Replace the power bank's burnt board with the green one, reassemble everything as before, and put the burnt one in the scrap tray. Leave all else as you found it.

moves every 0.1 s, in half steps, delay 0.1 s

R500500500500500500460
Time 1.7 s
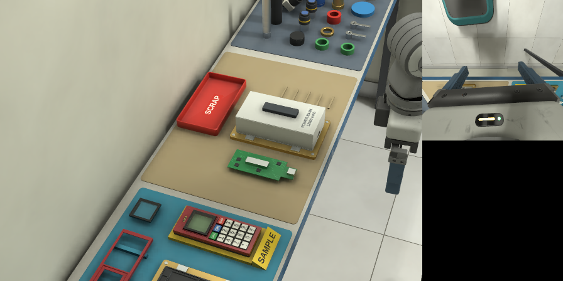C544 R564694431501600500468500405110e645595450

R497494505500500500460
R489486515500500500460
R471480534500502500460
R452480557500502500460
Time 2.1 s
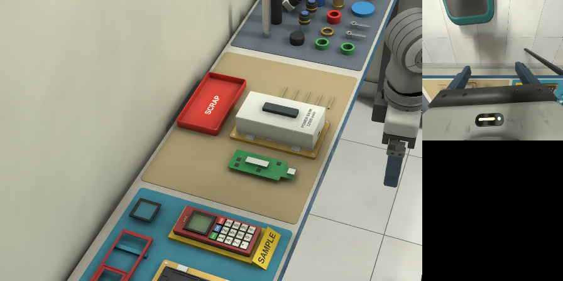C544 R562692432501600500468500405093e645595450

R436484579500504500460
R429488588501504501460
R426494591501504501462
R426498591
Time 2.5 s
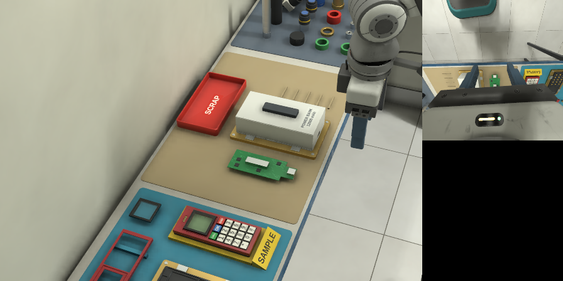C544 R550689448501600500466500406057e637596451

R424502592501504501500
R426506591501504501500
R426510591501504501500
R426516591501504501500
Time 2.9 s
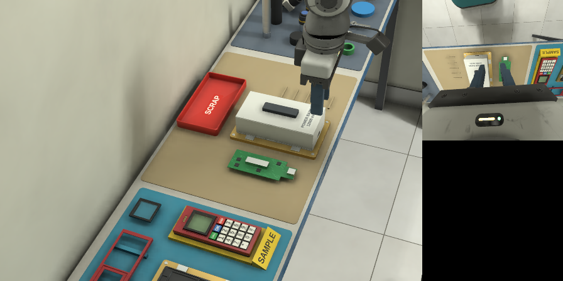C544 R535689466500600499463500407033e624600455

R429522588501504501500
R433530581
R450534561501502501500
R468534537
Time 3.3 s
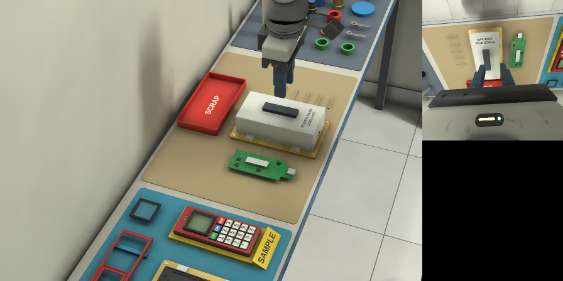C544 R521694483500600499461500408033e609606462

R488524514
R496510504
hold
hold
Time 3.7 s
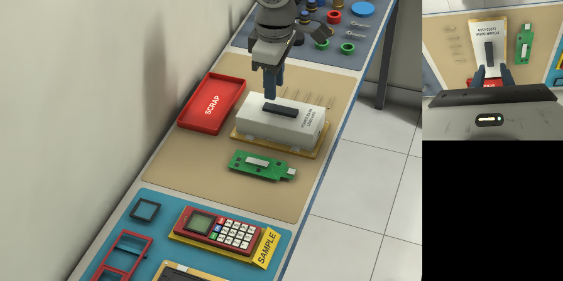C544 R518698486500600500461500408033e604610465

R503502500
R514508501500502497500
R524518503499504496500
R520530504499502496500
R507538502
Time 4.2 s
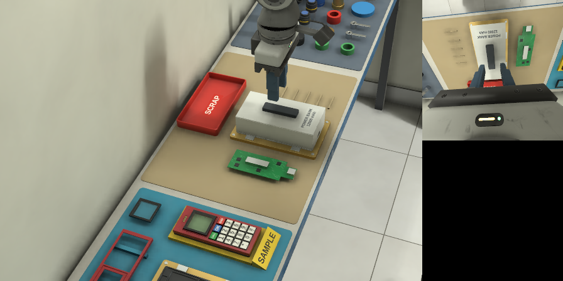C544 R520700486501600500460500408033e604609465

R500540500
R501534499
R501528499
R501524499
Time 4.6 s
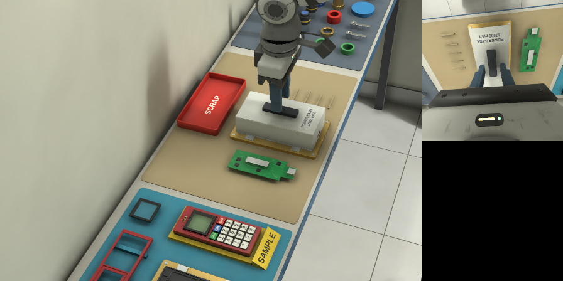C544 R521708486502600500460500408033e602610465

R500520500
R500514500
R500508500
hold
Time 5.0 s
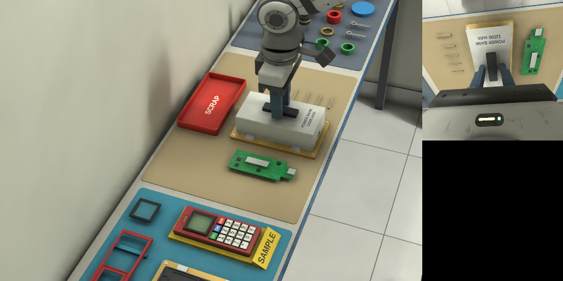C544 R521712486502600500460500408033e601611466

hold
hold
R500498500500500500467
hold
hold
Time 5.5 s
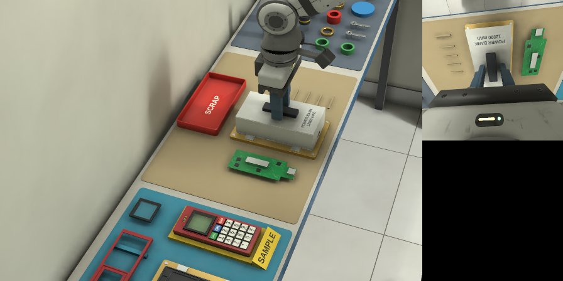C544 R521712486502600500460500408027e601612466

hold
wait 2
R499494499
R499482499
R499462499
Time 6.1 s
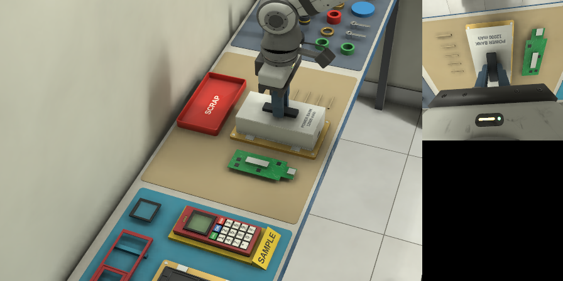C544 R521712486502600500460500408019e601611466

R500440497
R494436487
R486434467
R474450438
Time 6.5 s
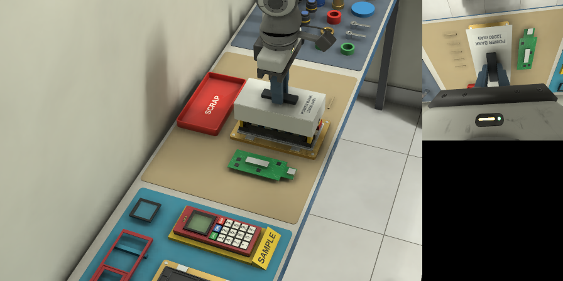C544 R520701485502600500460500408019e604609465

R464480409
R456512394
R456532391
R457542396
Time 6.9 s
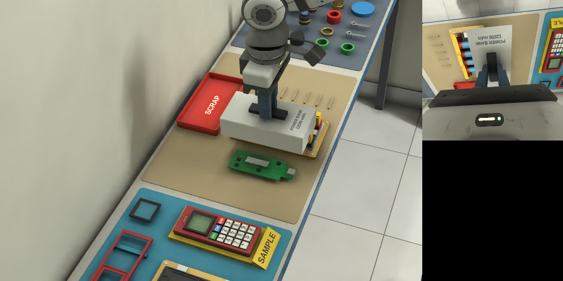C544 R513698467502600500460501408019e601610459

R460552399
R462556410
R470558428
R481548452
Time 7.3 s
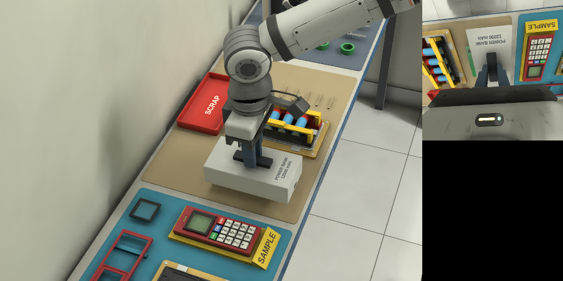C544 R505709448502600500460501408019e592616451

R493534477
R497520494
hold
R501502501
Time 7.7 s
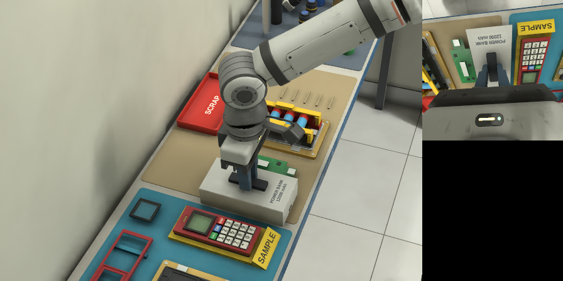C544 R504715443502600500460501408019e588620448

hold
hold
R501502501500500500514
hold
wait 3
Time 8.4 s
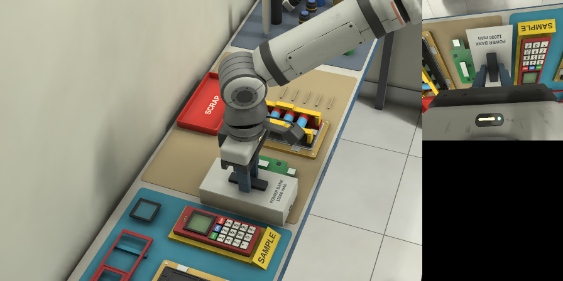C544 R504715443502600500460501409031e588620448

hold
R500492500
R500480500
R505470514
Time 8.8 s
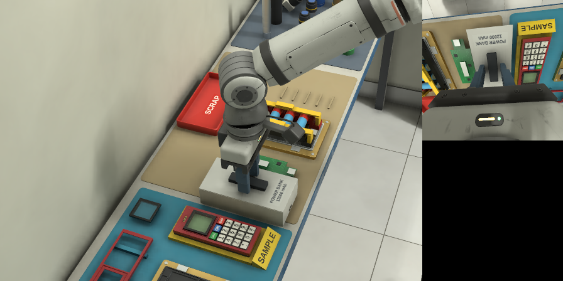C544 R504714443502600500460501408033e588620448

R515468538
R526472565
R535478587
R541486600
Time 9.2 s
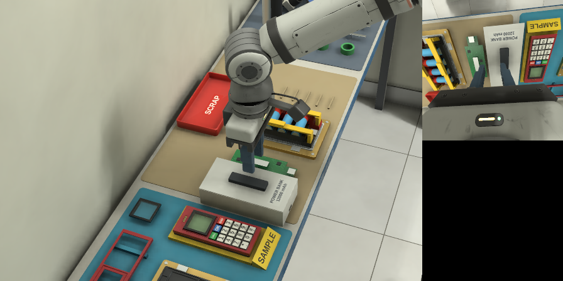C544 R507709452502600500460500408033e592617451

R544492606
R544498606
R544502606
R543510604
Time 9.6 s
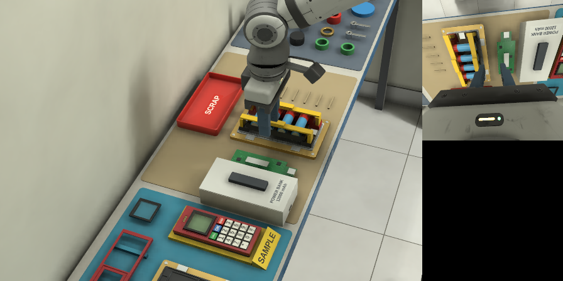C544 R516707473502600499460500408033e599612459

R542516597
R533520578499500499500
R521522551
R509518525
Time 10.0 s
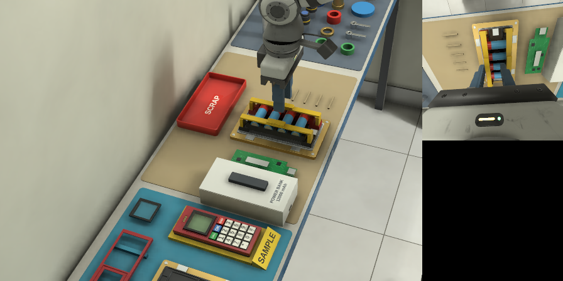C544 R523710491502600498460499408033e602611467

R504510507
hold
hold
hold
R500508500
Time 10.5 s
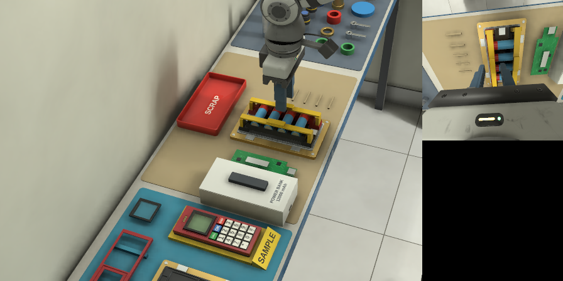C544 R524712493502600498460499408033e602611469

R501516499501500501500
R501516499
hold
hold
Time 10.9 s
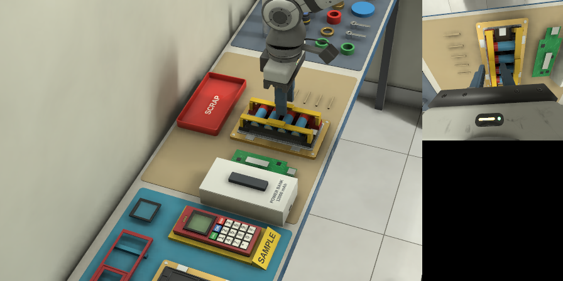C544 R524715492502600499460500408033e601612469

hold
R500500500500500500467
hold
hold
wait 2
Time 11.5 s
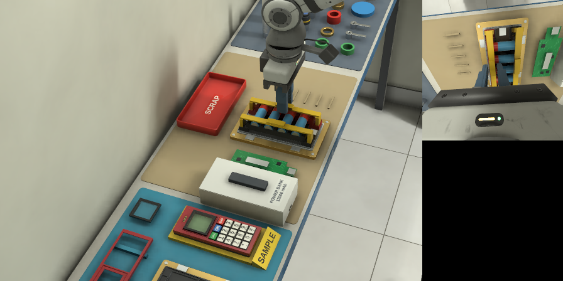C544 R524715492502600499460500408014e601612469

hold
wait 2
R500492500
R500480500
R500462500
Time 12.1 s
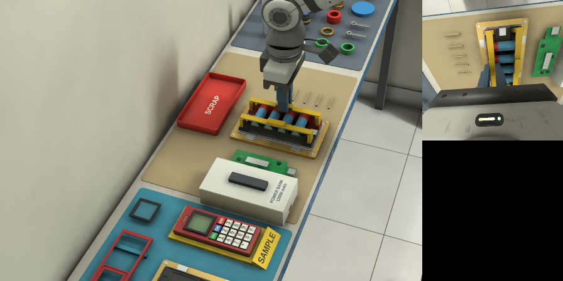C544 R524715492502600499460500408011e601612469

R501448501
R507460520
R522478548
R534500577
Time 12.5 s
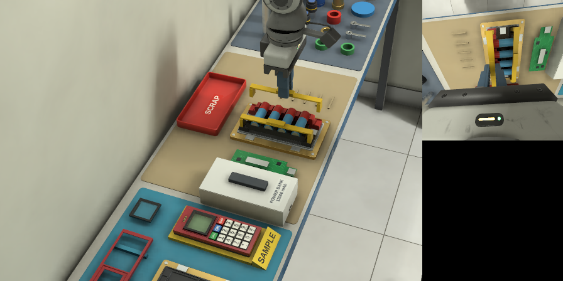C544 R525706495502600499460500408011e604610468

R543518596
R548530605
R550536606501500499500
R546540596
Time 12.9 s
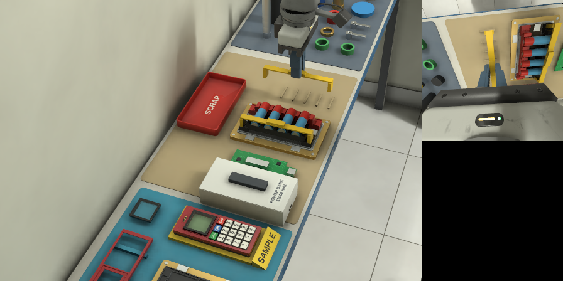C544 R533710514501600498460499408011e607610475

R537544580
R525540555
R511530528
R504520507
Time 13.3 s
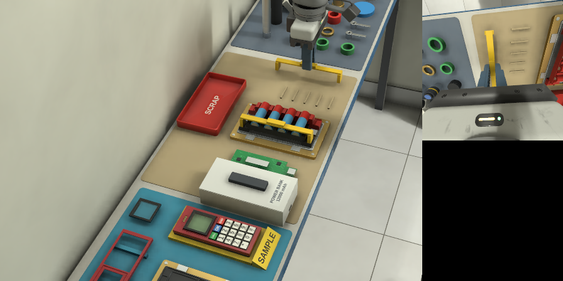C544 R540718528502600499460500408011e606613484

hold
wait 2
R499500499500500500515
hold
hold
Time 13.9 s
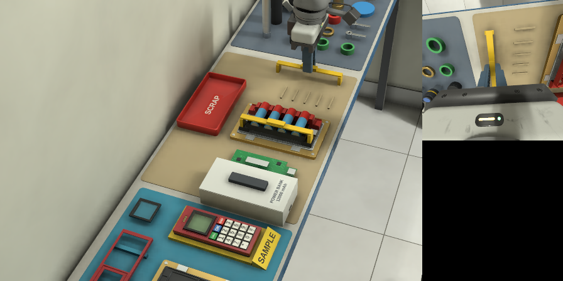C544 R540720528502600499460500408011e606614484

hold
hold
hold
R500496500
R499484499
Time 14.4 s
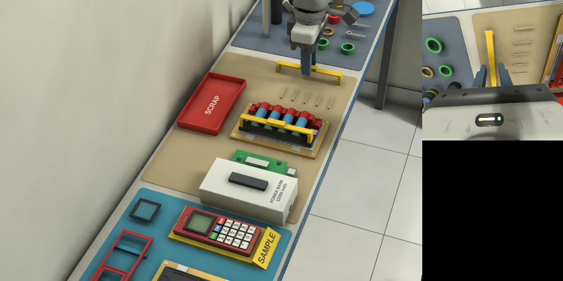C544 R540720528502600499460500408026e605614484

R496470490
R484458464
R471454435
R459458410
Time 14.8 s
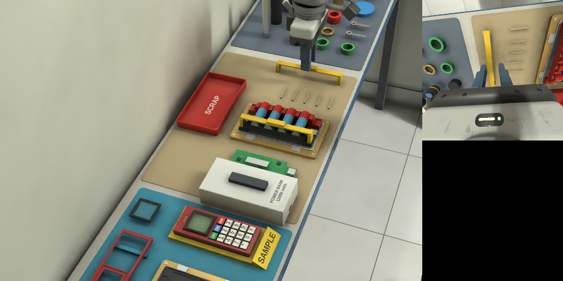C544 R539715526502600499460500409026e607612482

R456468400
R453480394
R452490393
R451498391499500501500
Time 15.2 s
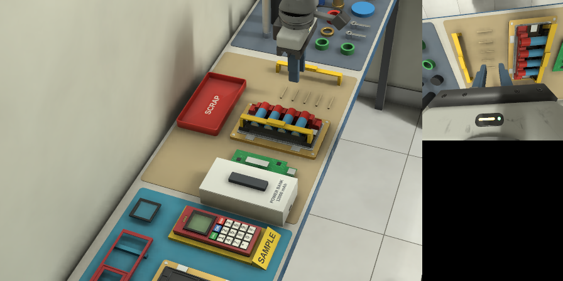C544 R530708507502600500460501408026e606610473

R453508394
R458518409
R468528429
R481532458
